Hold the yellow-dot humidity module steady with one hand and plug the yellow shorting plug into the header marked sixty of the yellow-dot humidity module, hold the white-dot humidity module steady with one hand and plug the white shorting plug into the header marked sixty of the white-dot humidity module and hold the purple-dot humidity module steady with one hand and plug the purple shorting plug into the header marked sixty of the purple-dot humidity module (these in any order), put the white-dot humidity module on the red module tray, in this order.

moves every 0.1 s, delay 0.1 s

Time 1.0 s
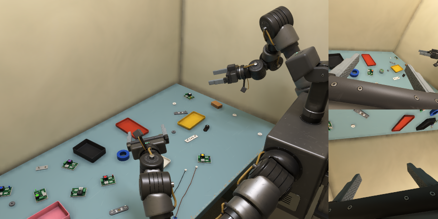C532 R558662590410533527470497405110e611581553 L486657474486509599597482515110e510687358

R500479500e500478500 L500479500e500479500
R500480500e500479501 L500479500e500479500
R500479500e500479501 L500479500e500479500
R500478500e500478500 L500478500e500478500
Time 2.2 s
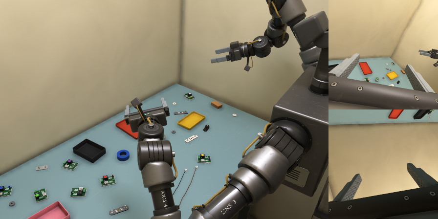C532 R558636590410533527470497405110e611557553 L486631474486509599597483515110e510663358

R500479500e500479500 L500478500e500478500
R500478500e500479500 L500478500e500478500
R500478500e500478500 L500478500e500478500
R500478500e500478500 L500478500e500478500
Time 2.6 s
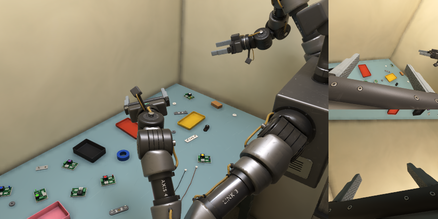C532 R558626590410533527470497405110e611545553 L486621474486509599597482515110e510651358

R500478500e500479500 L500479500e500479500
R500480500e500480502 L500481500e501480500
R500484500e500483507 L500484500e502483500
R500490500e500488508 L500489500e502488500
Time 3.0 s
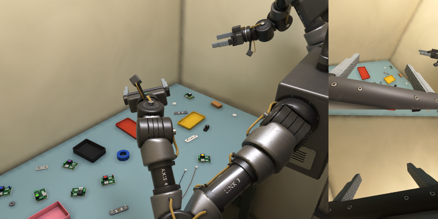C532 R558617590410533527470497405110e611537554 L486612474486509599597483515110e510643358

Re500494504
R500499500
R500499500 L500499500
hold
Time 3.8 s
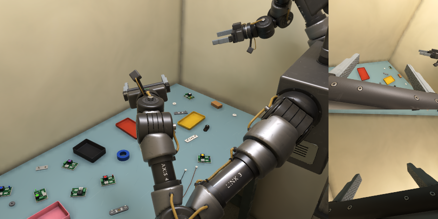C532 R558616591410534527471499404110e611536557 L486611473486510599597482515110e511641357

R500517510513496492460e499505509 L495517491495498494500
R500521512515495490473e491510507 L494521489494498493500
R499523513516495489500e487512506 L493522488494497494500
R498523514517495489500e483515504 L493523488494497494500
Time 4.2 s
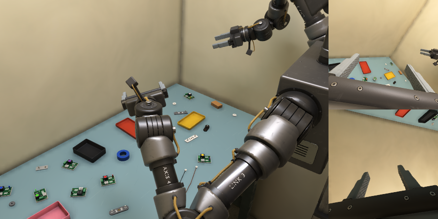C532 R558624595412539528478521405062e609539560 L484619469484518597595475520110e514640353

R499523513516494489500e479517502 L493523488494497493500
R499523513516493489500e481517502 L493523488494496493500
R500524514516493489500 L493522488494496493500
R500523514516493489500 L494522488494496493500
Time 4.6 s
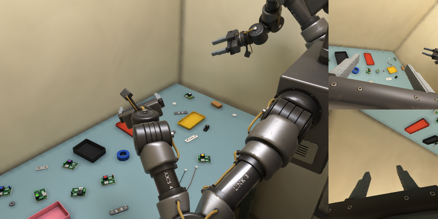C532 R557634601416545530492546411062e602547562 L481628464482527594591468527110e517639349

R500523513515493489500 L494522488493496494500
R499523513515493488500 L493523488493496494500
R499523513515493489500e479520497 L492523488494495494500
R499523514515492489500 L493523487494495494500
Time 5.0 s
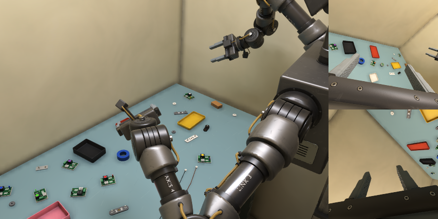C532 R557643607420551533510564424062e595554562 L478638459480537590586462535110e519638347

R499523513515492488500e478525495 L493523488494495494500
R500523514515492488500e474528491 L494523488494495494500
R499523513514491488500 L494523488495494494500
R499523513514491488500 L493522488495494494500
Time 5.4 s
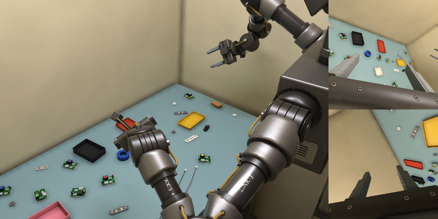C532 R557652611424556535527575439062e588562560 L476646455477545586580459543110e520638346

R500523513514491488500 L493523488494494494500
R500523513514491488500 L494523488494494495500
R499523514513491488500 L494523488494494495500
R499523513513491488500 L493523488495494495500
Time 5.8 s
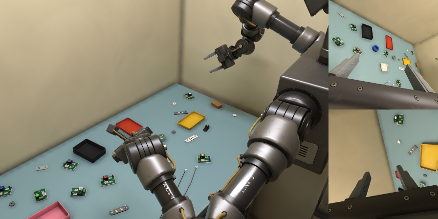C532 R556663618430561537549578463062e580574559 L473657449474554580571456554110e522638344

R499523513513490488500 L493523488495494495500
R500523513513490488500 L493523488495494495500
R500523514513490488500 L493522488494493495500
R500523513512490488500e493520498 L494522488494493495500
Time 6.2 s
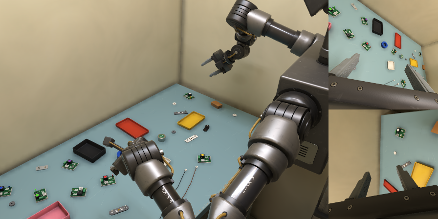C532 R555672623435566539566573486062e576584558 L470667444471562573563455563110e522638344

R499523514512489487500 L494523487495493496500
R499523513512489487500 L493523487495493496500
R499523512511489487500 L494523488495493496500
R499523513511489487500 L493522488495492496500
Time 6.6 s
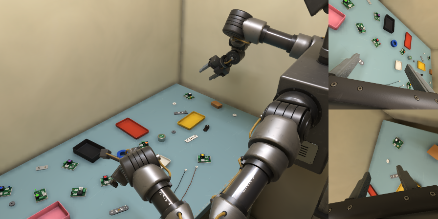C532 R555682629441570541579561509062e574593557 L467676439469569565553456572110e523639344

R500523514511489487500 L494523488495492496500
R500524514511488487500e499521502 L493522488495492497500
R500523513511488487500e500518504 L493523488495493497500
R500523513510488487500e501519503 L494523488495492497500
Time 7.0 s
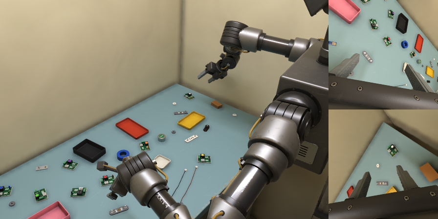C532 R554692634447574543585542532062e573603558 L464686434466575557542458581110e523640345

R499522513510488487500 L493522488496492497500
R499523513510488487500 L493522488496492497500
R499524513509488487500 L493523488495492497500
R500522513508488487500 L494521489496492498500
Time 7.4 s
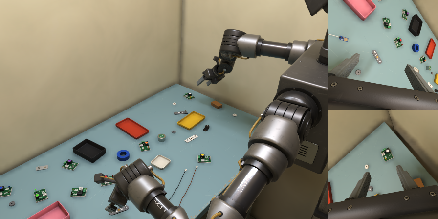C532 R554702640454577545583520552062e573613558 L462695429464580548531462587110e523643346

R500520512508489488500 L495520489496493498500
R500516509506492491500 L496516491497494499500
R500510505504494494500 L497510494498496500500
R500504503502497497500 L499505497499498500500
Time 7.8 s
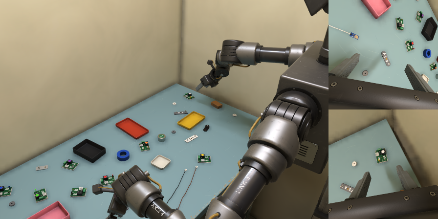C532 R554709644459579546577502564062e574621559 L459703425461583541522465591110e523646347

hold
R500500500
hold
R500500500
Re499510495
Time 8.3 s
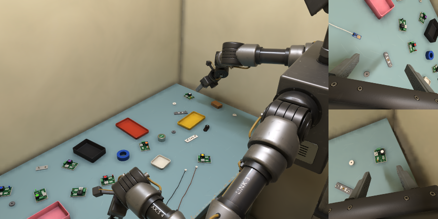C532 R554710645460579546576500565062e574622559 L459703424461583540521466592110e523646347

Re498523487
Re499532484
R500500500e501533484
Re503533485
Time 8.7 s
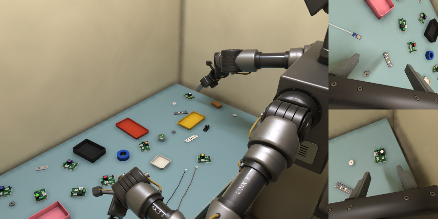C532 R554710645460579546576500565062e574633553 L459703424461583540521466592110e523646347

Re506534487
Re508534488
Re511534490
Re513533492
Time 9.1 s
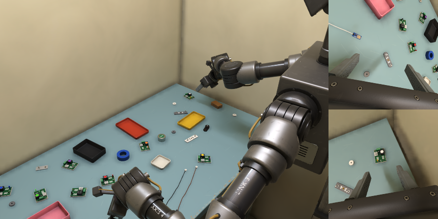C532 R554710645460579546576500565062e577646549 L459703424461583540521466592110e523646347

Re515533493
Re517532495
Re519531496
Re521530498
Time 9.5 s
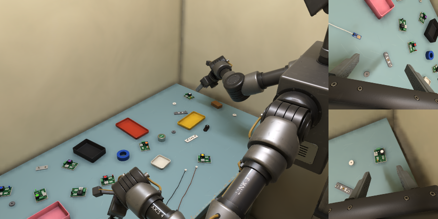C532 R554710645460579546576500565062e584659547 L459703424461583540521466592110e523646347

Re522530499
Re524528501
Re525526502
R500499501e526523503
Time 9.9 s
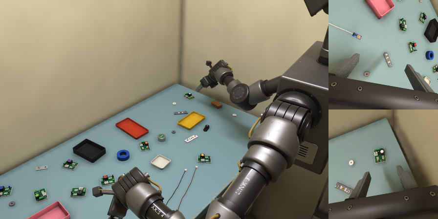C532 R554710645460579546576500565062e594671548 L459703424461583540521466592110e523646347

Re526522504
Re526520505
Re525518506
Re523514506
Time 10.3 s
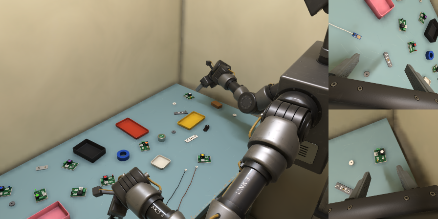C532 R554710645460579546576500565062e605679551 L459703424461583540521466592110e523646347

R500500500
hold
hold
hold
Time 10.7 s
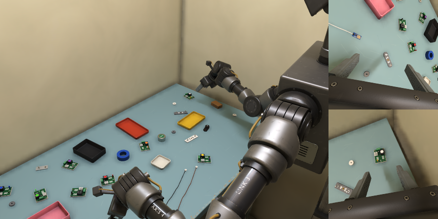C532 R554710645460579546576500565062e608681552 L459703424461583540521466592110e523646347

B504500500
B515500498
B531500497
B542500496
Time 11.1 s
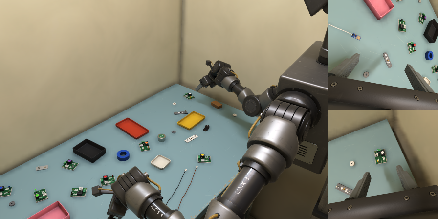C532 R552709647460579547576500565062e603681555 L457703426461583540521466592110e518646351

B544500495
B535500495
B519500497
hold
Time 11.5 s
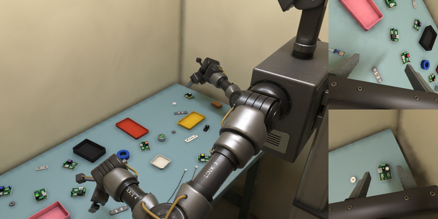C532 R539711659461580547577500564062e593681564 L442704440462584540522466592110e505646361

hold
hold
hold
hold
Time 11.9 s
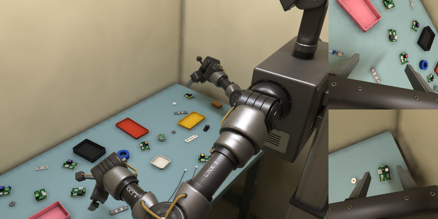C532 R541709658460579547577500564062e593681564 L444703439461583540522466591110e505646361

hold
hold
hold
hold
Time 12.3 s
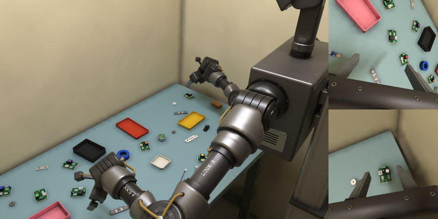C532 R540710658460579547577500564062e593681564 L443703439462583540522466591110e505646361

hold
R498508501
R497514501499500499500
R496524501498501498500
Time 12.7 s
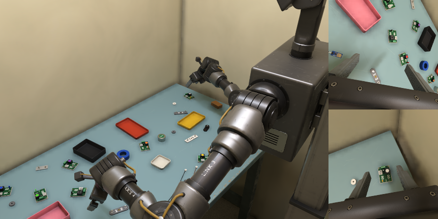C532 R540712658461579547577500564062e593681564 L443703439462583540522466591110e505646361

R494530503497501498500
R494529502
R496520502499500499500
R498510500
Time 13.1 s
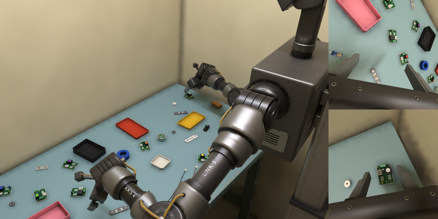C532 R538723659463582545577500563062e592679566 L443703439462583540522466591110e505646361

R500502500
hold
hold
R500504501
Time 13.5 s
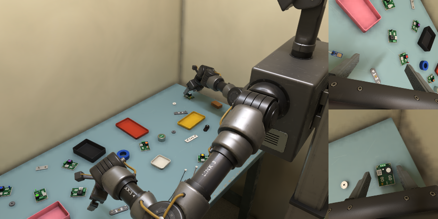C532 R537724659464582544577500563062e592679566 L443703439462583540522466591110e505646361

R499509501
R500512501
R500513500
R500512500
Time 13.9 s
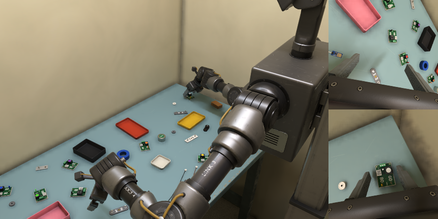C532 R537728660464582545577500563062e592679567 L443703439462583540522466591110e505646361

R500509500
R501505500
hold
R500500500
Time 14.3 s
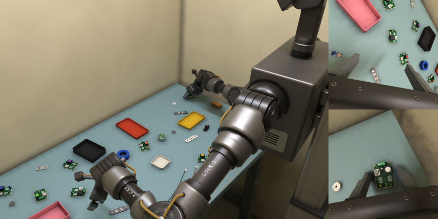C532 R537731660464582544577500563062e592679567 L443703439462583540522466591110e505646361

R500500500500500500460
R500500500500500500460
R500500500500500500460
hold
R500500500500500500460
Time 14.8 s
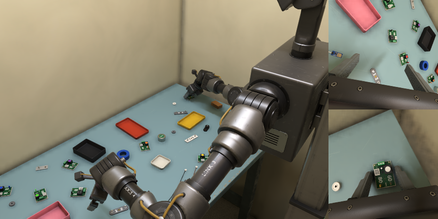C532 R537731660464582544577500563044e592679567 L443703439462583540522466591110e505646361

R500499500500500500490
R500499500500500500490
R500500500500500500490
hold
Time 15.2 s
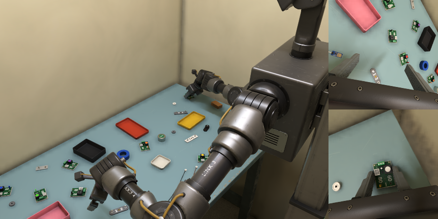C532 R537731660464582544577500563044e592679567 L443703439462583540522466591110e505646361

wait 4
R500496500
R500492500
R500486500
R500481499
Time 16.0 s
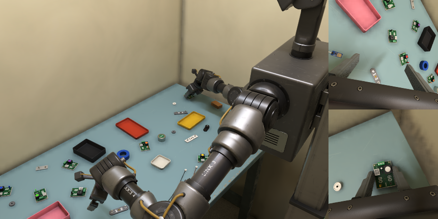C532 R537729660464582544577500563044e592679567 L443703439462583540522466591110e505646361

R500478494499499499500
R500481487499498499500
R500486474499495499500
R500491462499492499500
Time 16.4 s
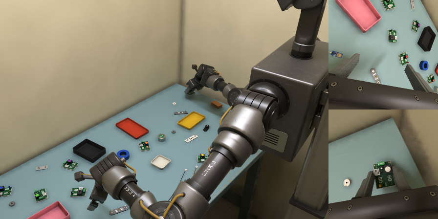C532 R537721656463583543576500565044e593681563 L443703439462583540522466591110e505646361

R501495452499490498500
R501496447499489498500
R501498445498489498500
R500498445498489498500
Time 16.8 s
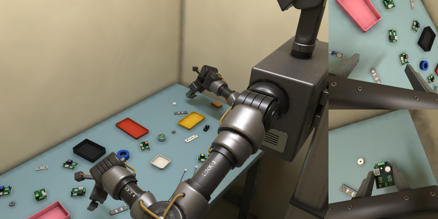C532 R538719636460584537566499575044e600690551 L443703439462583540522466591110e505646361

R501498446498489499500
R501498446499489499500
R501498445499488499500
R501498446499488499500
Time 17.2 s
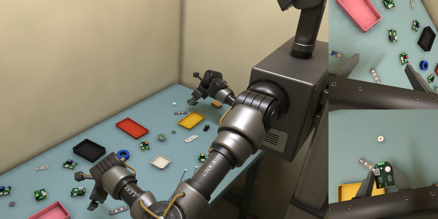C532 R539718613456585529554499584044e610696542 L443703439462583540522466591110e505646361

R501498447499489500500
R501498446499489500500
R500498445499488500500
R500498445499488500500e521506487
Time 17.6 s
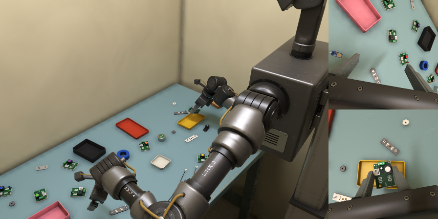C532 R540717591453586521540500592044e620700535 L443703439462583540522466591110e505646361

R501498446499488500500
R501498446499489501500
R501497445499489501500
R501497445500489501500
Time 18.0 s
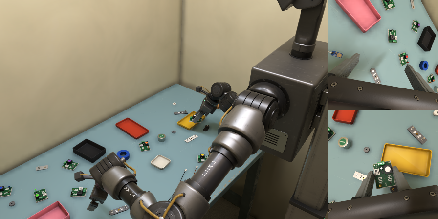C532 R540716568449585512525501597044e630702531 L443703439462583540522466591110e505646361

R501497446500488502500
R500498446500488502500
R499497446500489502500
R501498446500489502500
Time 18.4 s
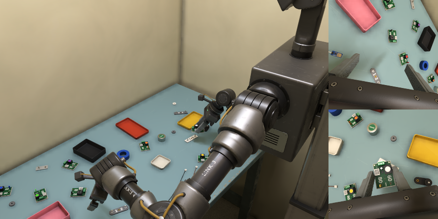C532 R541714546447584504509501600044e638703532 L443703439462583540522466591110e505646361

R501497449500489503500
R501497453500490503500e505500512
R500497463500492502500e501499514
R500498475500495501500e499499507
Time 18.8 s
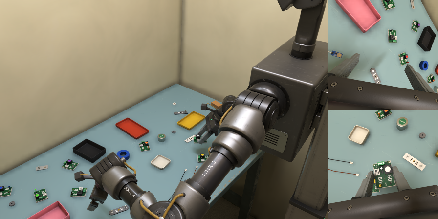C532 R542713526444582497494500600044e640703538 L443703439462583540522466591110e505646361

R500499487e500500500
Re500500498
R500500499e500500496
Re500500499
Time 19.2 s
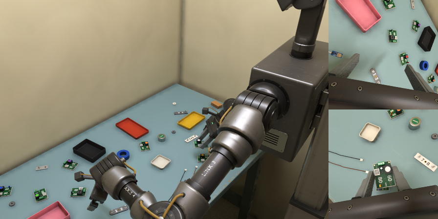C532 R542713521443582495491500600044e640703538 L443703439462583540522466591110e505646361

Re499500501
Re499500501
Re500500500
B500500499
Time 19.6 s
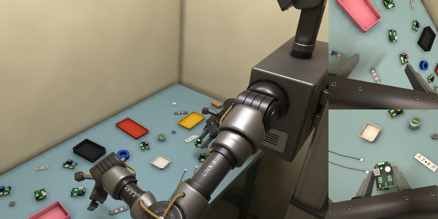C532 R542713521443582495492500600044e640703538 L443703439462583540522466591110e505646361

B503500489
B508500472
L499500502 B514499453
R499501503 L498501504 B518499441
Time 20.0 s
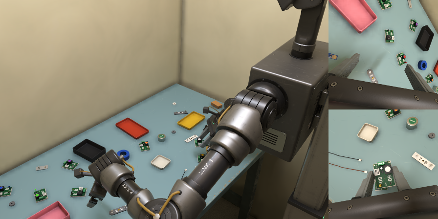C532 R543713525443582498497499600044e643703538 L440703448463583542527466590110e496646371

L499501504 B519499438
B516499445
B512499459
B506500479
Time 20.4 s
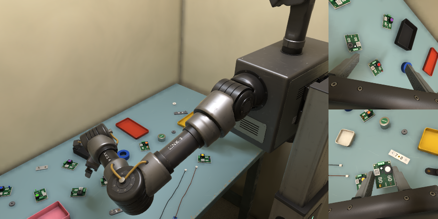C532 R548713543444582507513500599044e649703537 L434704485471583547541466585110e477646396

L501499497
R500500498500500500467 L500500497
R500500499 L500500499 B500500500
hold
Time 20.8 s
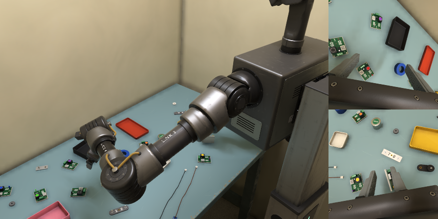C532 R550713544444582509515500599032e649703536 L434703488472583548543466584110e476646398

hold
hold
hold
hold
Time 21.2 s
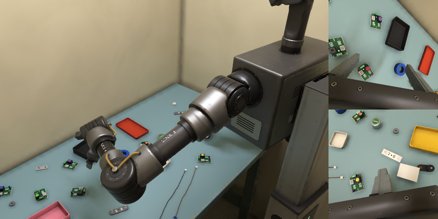C532 R550713545444582509516500599000e649703536 L434704489472583548543466584110e476646398

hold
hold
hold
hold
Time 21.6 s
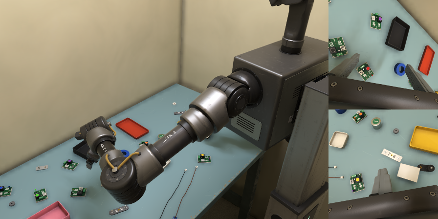C532 R550713545444582509516500599000e649703536 L434703489472583548543466583110e476646398

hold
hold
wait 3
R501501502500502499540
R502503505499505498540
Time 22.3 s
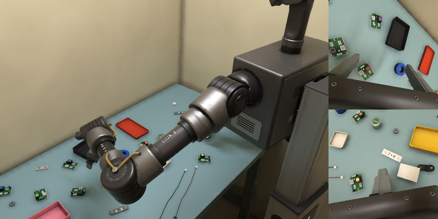C532 R550713545444582509516500599000e649703538 L434703489472583548543466583110e476646398

R505506510499509496540
R507508512499512494540
R508509515500514493540
R508509515499515493540
